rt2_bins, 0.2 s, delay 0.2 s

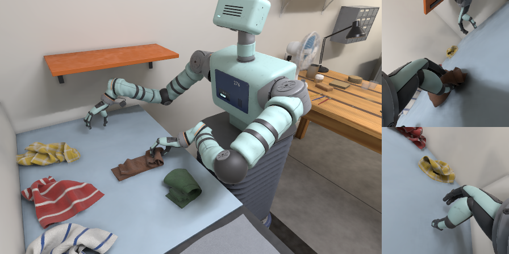R 563 -379 841, 14 0 -99, 99 0 14, 53, tips 12 7 104, 18 72 105, 3 72 105. L 418 -70 819, 45 -23 -87, -77 39 -50, 10, tips 14 -29 104, 19 -51 105, 3 -52 106. Base. Camera 727 594 1414, -49 -69 -53, -83 56 3

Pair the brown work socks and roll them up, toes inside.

0 128 128 128 128 128 128 88 128 128 128 128 128 128 128 128 128 123 129 132 137 147 130 255 128 128 128 128 128 128 128 128 128 128 128 128
